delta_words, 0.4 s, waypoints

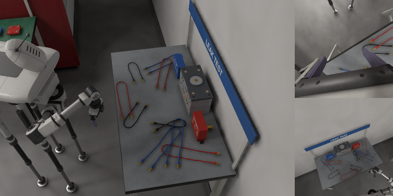R -320 1346 987, 0 100 0, 21 0 98, 110. Base. Camera 1621, -1 76 64, 100 2 0

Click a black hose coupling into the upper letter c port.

R right 0 B517533543
